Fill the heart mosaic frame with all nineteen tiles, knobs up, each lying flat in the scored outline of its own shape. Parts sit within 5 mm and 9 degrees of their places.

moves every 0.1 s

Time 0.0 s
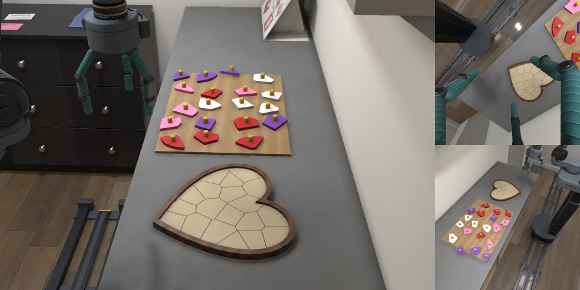C534 R452632478500600501505499600128e415532440

hold
R500503500
R500509500e500509500
R500517500e499518499
R500523500e500522500
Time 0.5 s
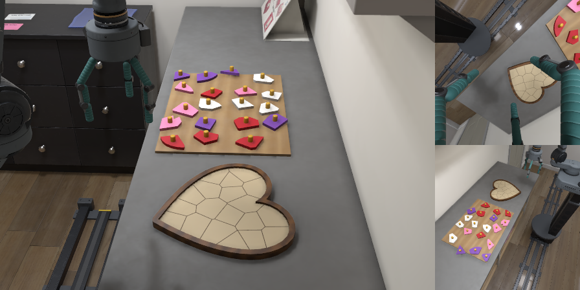C534 R452637478500600501505499600128e415536440

R500526500e502521502
R500523500e501520501
R500519500e500520500
R500519500e499520499
R500520500e500521499
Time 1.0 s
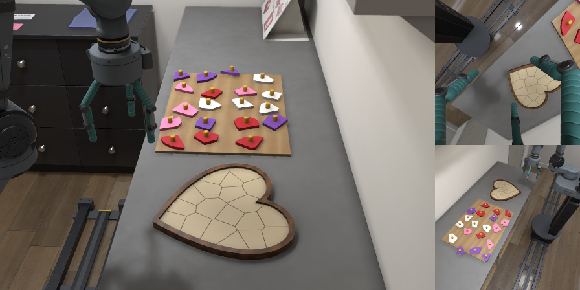C534 R452650478500600501505499600128e416547441

R500516500e499520498
R501509500e498515498
hold
hold
hold
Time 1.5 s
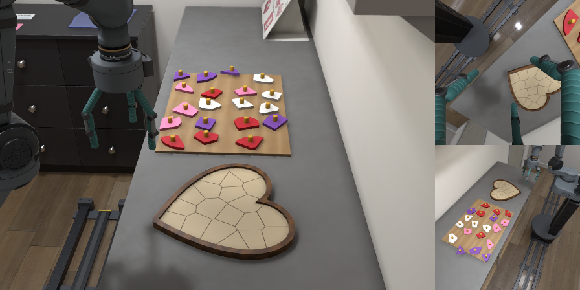C534 R453653478500600501505499600128e415554440

hold
R500501500500500500460
R502502501500500500460
R506505503499500500460
R516511507498500500460
R525518511497500500460
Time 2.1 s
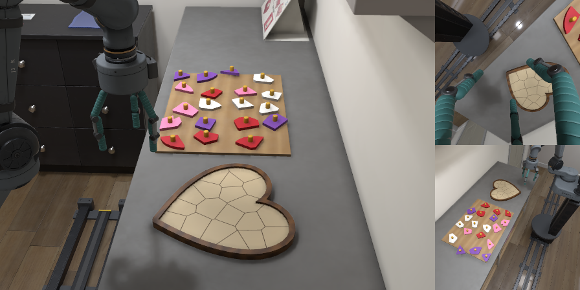C534 R456655480500600499505501600108e419554444

R535526515496500500460
R542531519495500500460
R545533520495500500460
R547534521495500499460
R548534521495500499460
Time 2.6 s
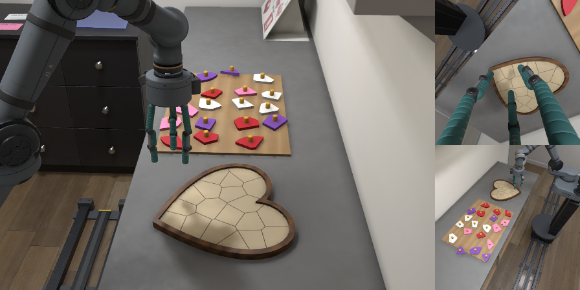C534 R478672490498599489505511599063e441568465

R547534521495499499465
R547534521495499498500
R545532520496500498500
R539523517496500499500
R532512513497500499500
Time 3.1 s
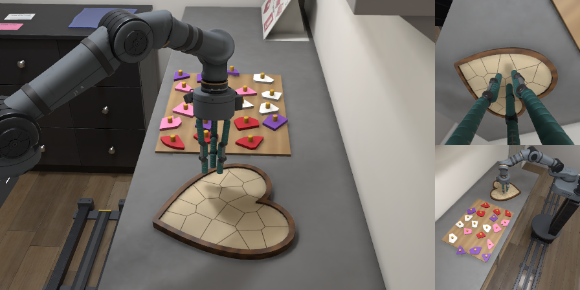C534 R501689500497598479505521598028e458598482

R520505509
R511501505499499498500
R505499503
R502500502500500499500
R501500501
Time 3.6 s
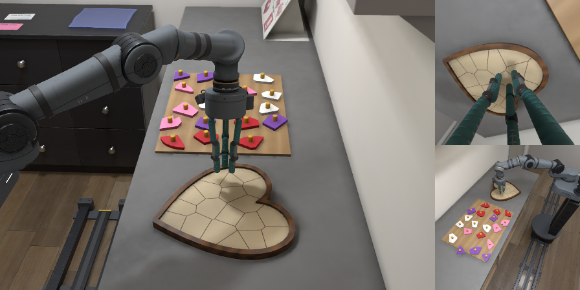C534 R507690503499597478505522597028e460609486

hold
hold
B500503500
B500509500
B500516500
B500523500
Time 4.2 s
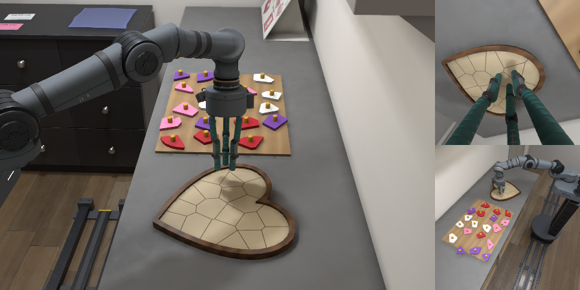C534 R508690506499598478505522597028e460609490

B500530500
B500536499
B500541499
B499546500
B499551500
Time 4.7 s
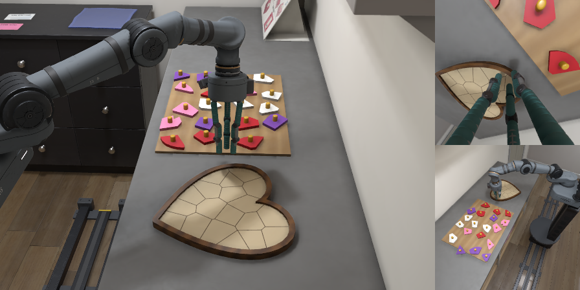C534 R508690527499598478505522597028e461609510

B500555499
B500559499
B500563500
B500566500
B499568499
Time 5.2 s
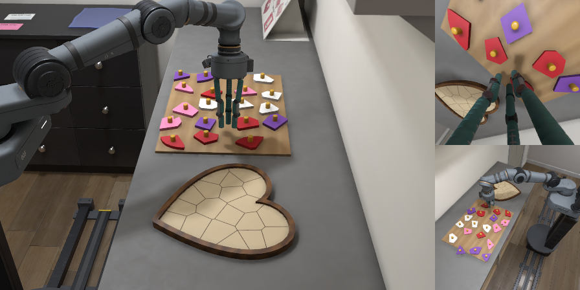C534 R510690560499598478505522597028e463609543

B499570499
B500572499
B499572500
B499572500
B500571499
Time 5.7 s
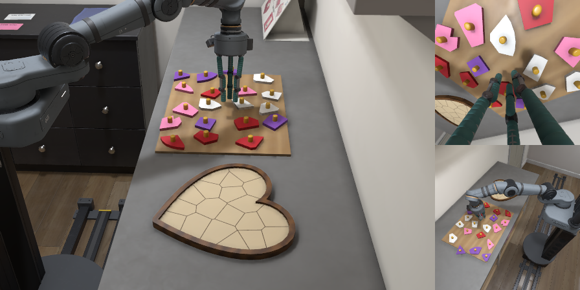C534 R512690599499597478505522597028e465609582

B499570499
B499568499
B500565499
B499562500
B499559500
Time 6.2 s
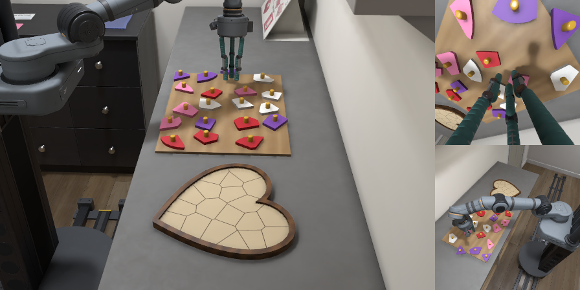C534 R514690635499597478506522597028e466609619

B500555499
B499550499
B499545500
B500540500
B500534500
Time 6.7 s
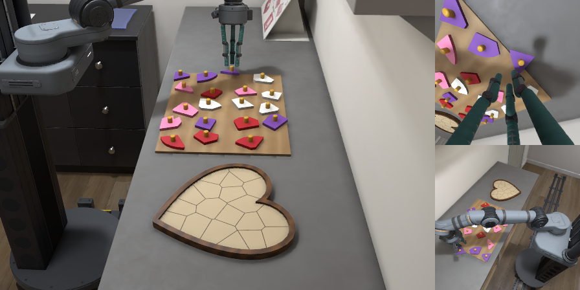C534 R515690662499597478506522597028e468609645

B499528500
B499522500
B500515499
B500508500
hold
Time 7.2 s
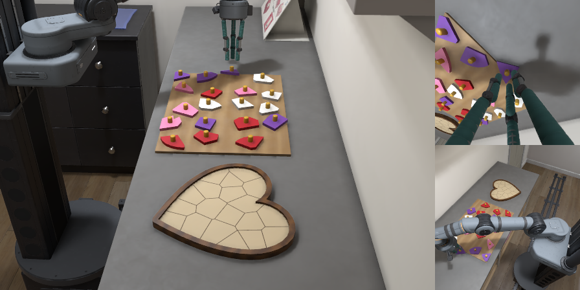C534 R515690672499597478506523597028e468609656

hold
hold
hold
hold
hold
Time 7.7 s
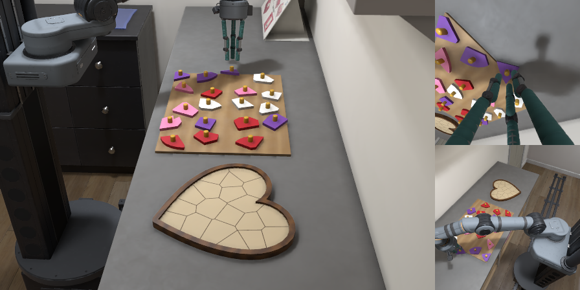C534 R515690672499597478506522597028e468609656

hold
R499505499
R498510498500499500500
R499514496
R500516496
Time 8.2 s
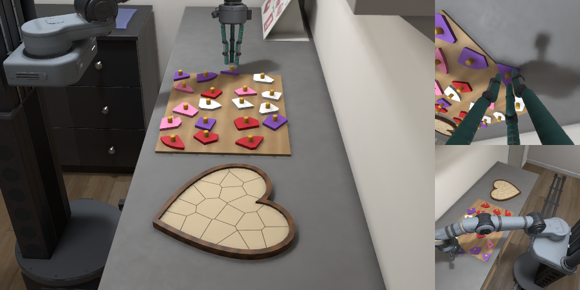C534 R515694671499597478505522597028e468609655

R500515496501500500500
R499513497501500500480
R500508498
R500504500
R500502500
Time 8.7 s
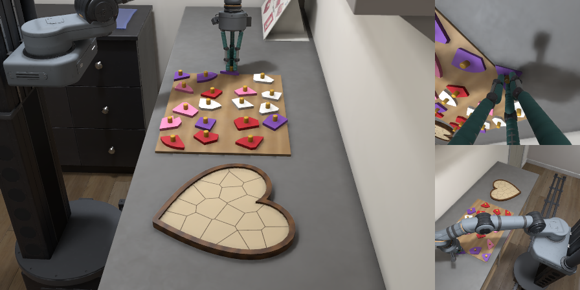C534 R515699670499598478505522597016e469610654

hold
hold
hold
hold
R500495500
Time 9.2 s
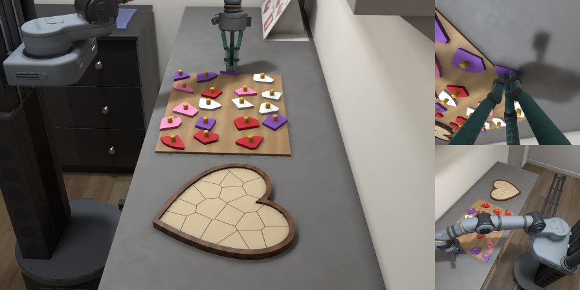C534 R514699670499598478505522598014e469610654

R500489499
R500482496500499500500
R500478491
R500479479501499501500
R499483466501499501500
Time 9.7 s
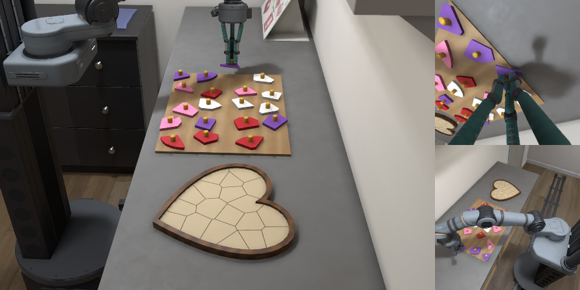C534 R515690665499598479503521598014e468601650

R500488451502498501500
R499492443503498501500
R499496438503498501500
R498499436502497501500
R498500436502497501500
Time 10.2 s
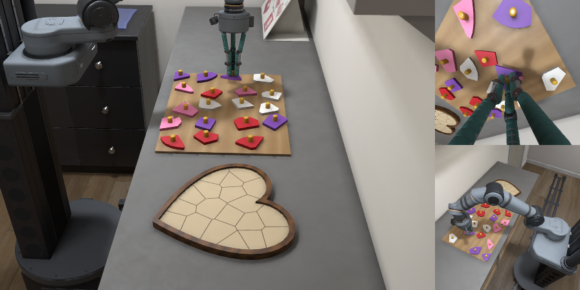C534 R515687631500599484498516599014e469584627

R498500436502498501500
R499500436502498501500
R499500436502497501500
R499500436503497500500
R499500436503498500500
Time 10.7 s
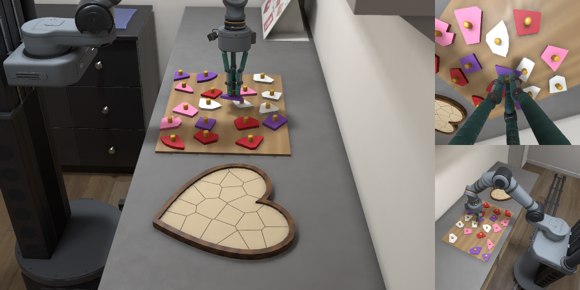C534 R515687599500599488493512599014e469578601

R499499437502498501500
R499500436502497501500
R500500437502497500500
R500500436502498499500
R499500436502498500500
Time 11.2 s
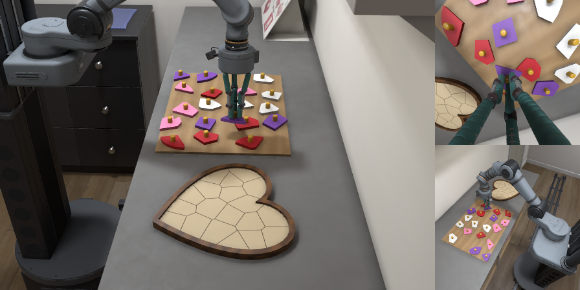C534 R515687560500600493488507599014e468579577

R499500436503497500500
R500500436502497499500
R500500436502497499500
R500500438502497500500
R500500440502497500500
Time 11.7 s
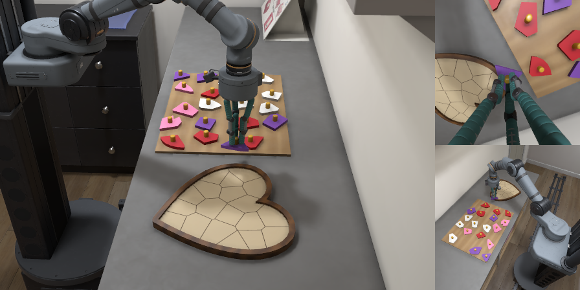C534 R515687526499600499483501599014e467589553

R500501449502498499500
R500500459
R500499474500499499500
R501500487
R501500496
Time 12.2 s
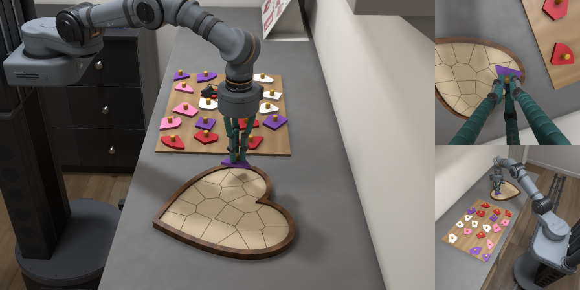C534 R515687510500600501481499598014e466600540

hold
hold
hold
B500499500
B500493500
B501481500
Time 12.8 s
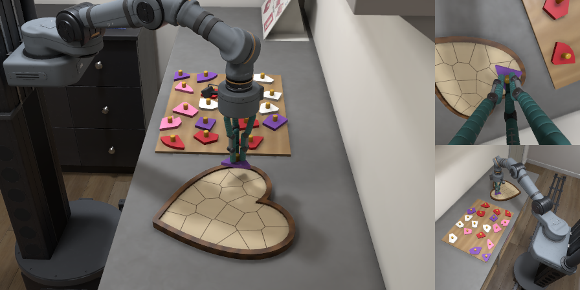C534 R515686509500600500481500598014e466600539

B501467500
B500456500
R499501497501500500500 B500447500
B501441500
B501438500
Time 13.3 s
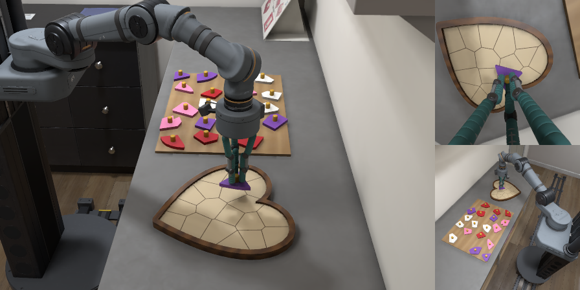C534 R514686484500600500481500598014e465601514

B501439500
B501442500
B501449500
B501458500
B500470500
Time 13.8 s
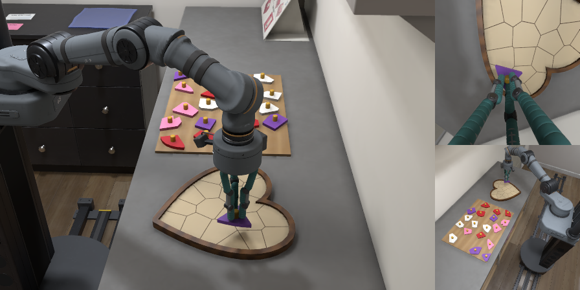C534 R513687454500600501481499598014e464601484

B500483500
hold
hold
hold
hold
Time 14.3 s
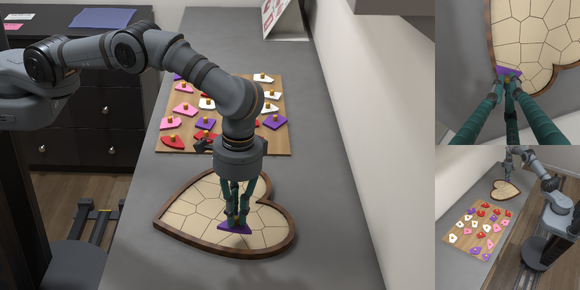C534 R513687450500600500481500598014e464601481

hold
hold
hold
R499500499501500499500
R498500498501499497500
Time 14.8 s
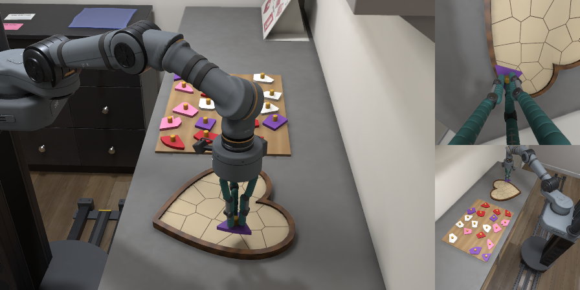C534 R512687450501600501481499598014e463600480

R497501497502499497500
R497503497502499497500
R499506498
R500509500
R501515501
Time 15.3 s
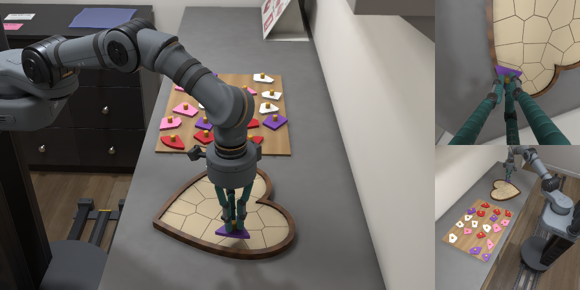C534 R511689449505600503479498598014e461599478

R501520501
R501518500
R501514500
R501509500
R500505500
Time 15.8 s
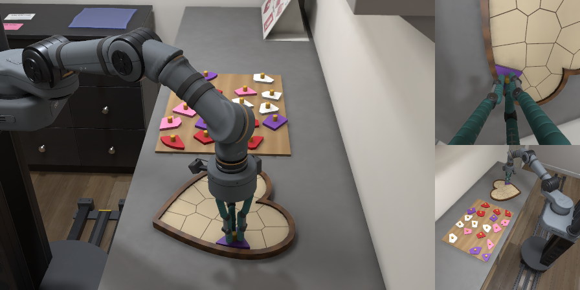C534 R512698449504600503479498598014e463604477

hold
hold
R500500500
hold
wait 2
R500500500500500500513
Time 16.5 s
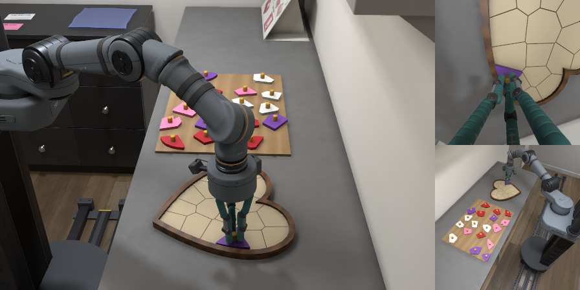C534 R512698449505600503479498598014e463603477

hold
hold
hold
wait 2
R500499500
R500496500
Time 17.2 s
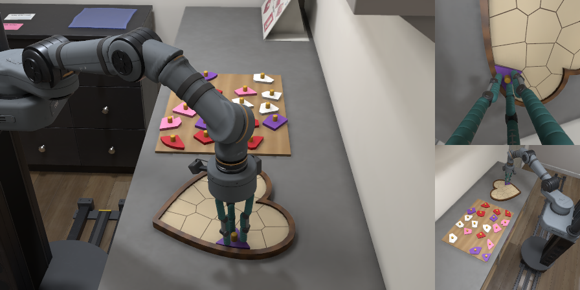C534 R512698449505600503479498598027e463603477

R500492501
R499487504
R499485512
R498485525
R497488539
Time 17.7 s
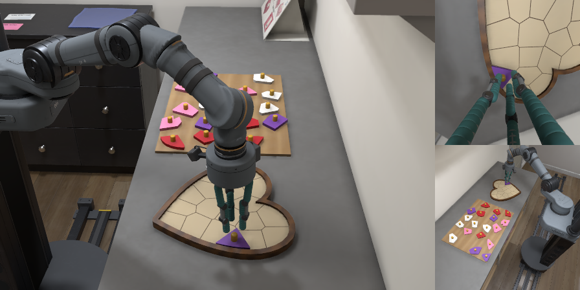C534 R511692453505600503479498598027e462595481

R495491550
R494495558500500501500
R493498562
R493500563500500502500
R493500563
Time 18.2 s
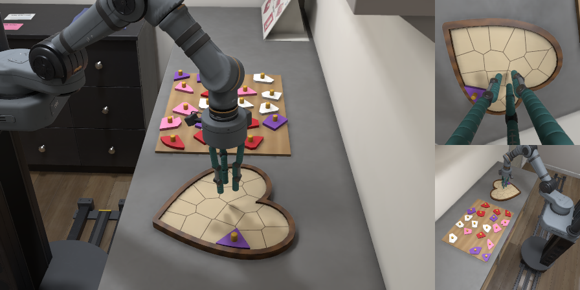C534 R508689486504600502479499598027e461579501

R493500563
R493500563500500501500
R494500563
R494500563500500501500
R494500563
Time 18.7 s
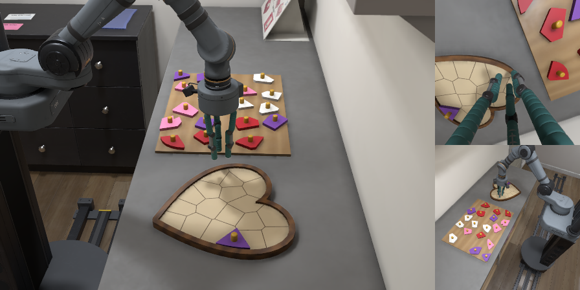C534 R504689517503600502480499598027e461573523

R494500563500500501500
R494500562
R494500562500500501500
R494500563
R494500563500500501500
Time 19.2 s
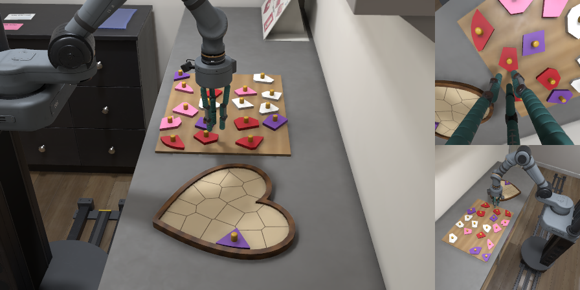C534 R500689555502600501480499598027e460571547

R494501562
R494502563
R494503562500500501500
R494504561
R495505556
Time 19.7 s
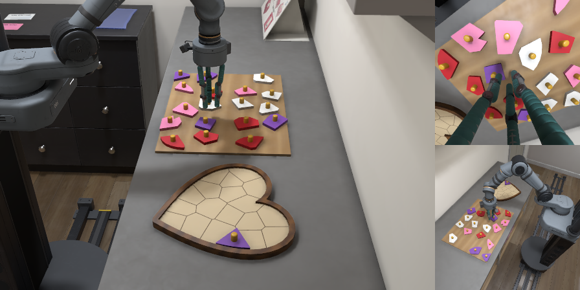C534 R496690589500600500480500598027e458575570

R496506547
R497506534
R499504520
R499503510
hold
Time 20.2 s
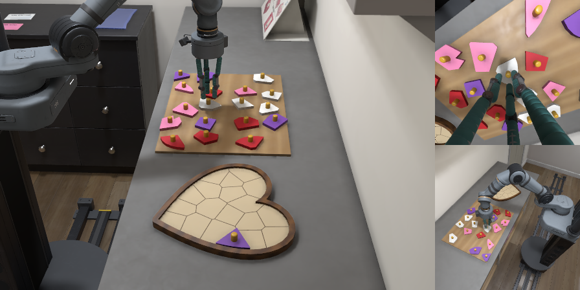C534 R495693606500600500480500598027e457580581

R500500501
hold
hold
R501505500
R501510500500499501500
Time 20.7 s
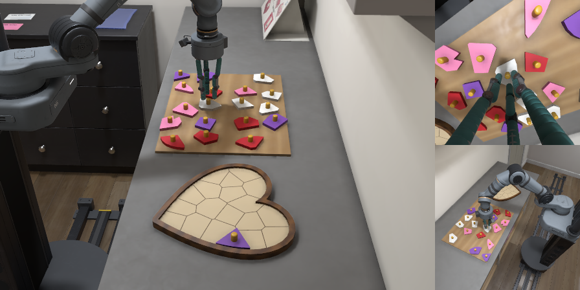C534 R495693606500600501480499598027e458581582

R501513500
R500514500500500500481
R500510500
R499505500
hold
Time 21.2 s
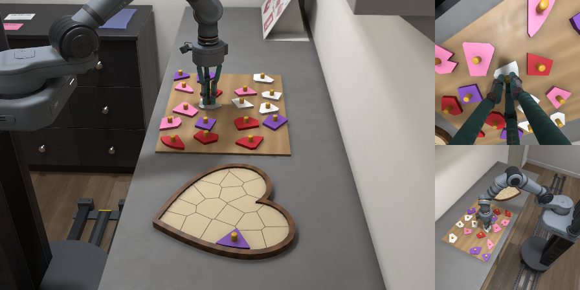C534 R495699606500600501479499598015e460584583

R500501500
hold
hold
hold
hold
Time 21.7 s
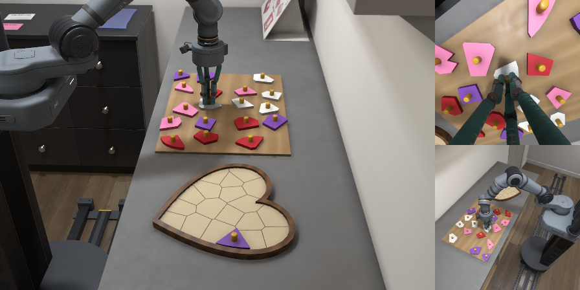C534 R495699606500600501479499598014e460584583

R500495500
R500489500
R501483497500501500500
R503480491500502500500
R506480480500505500500
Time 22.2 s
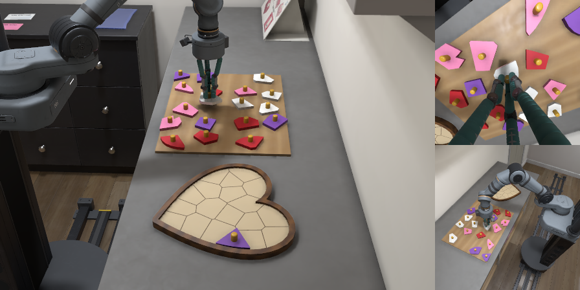C534 R496691604500600501482499598014e458580580

R509484468500509501500
R512489456500512501500
R515493447499514500500
R516496442499516500500
R516499442500517500500
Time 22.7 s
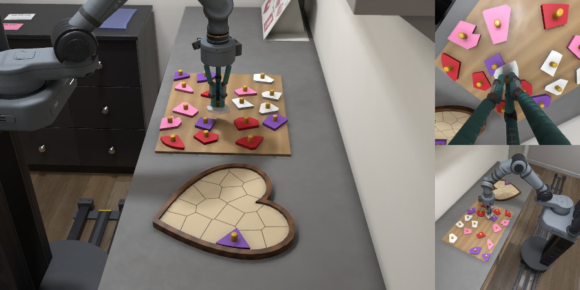C534 R503687577500600501507499600014e460575564

R516500441500516500500
R517500441499516500500
R517500442499516500500
R517501442499516500500
R517500441499516500500
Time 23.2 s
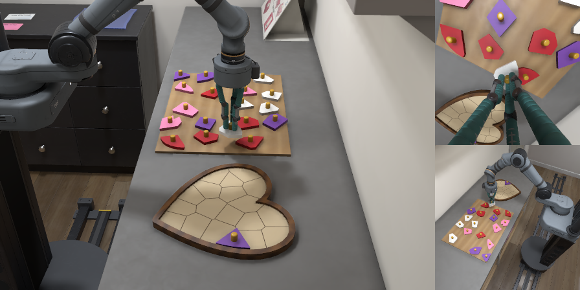C534 R513687545499600500537500593014e466577544

R517500441500516499500
R517500441500516499500
R516500442499517500500
R517502443499516500500
R516504445499515499500
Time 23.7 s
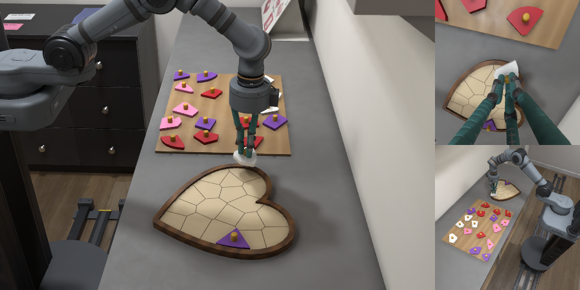C534 R522687516499600500562500579014e471585524

R514506453499513499500
R511508463500510499500
R507511477500506499500
R504512488499503499500
R502509496
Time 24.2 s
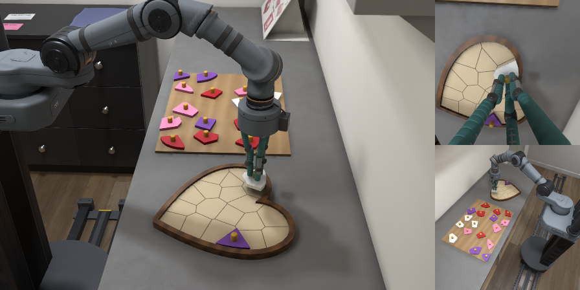C534 R527693498500600500574500567014e475595513

R500506500
R500503500
hold
hold
hold
R500502501501500500500
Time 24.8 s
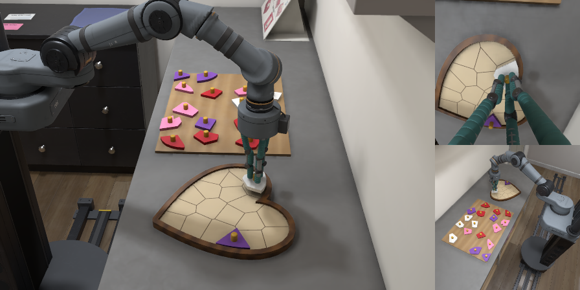C534 R527694498500600500574500568014e475595513

R500506501501499500500
R500508501
R500509500
R501508500
R501505499
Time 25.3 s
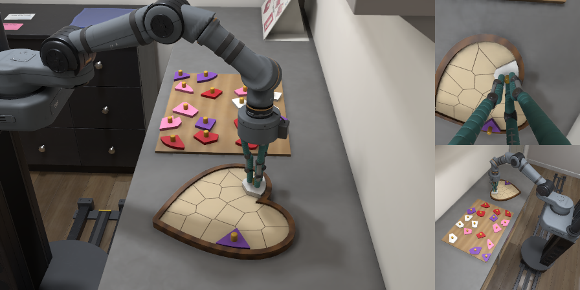C534 R527698498500600501573499568014e476598512

R501502499500501500500
hold
hold
R500500500500500500513
hold
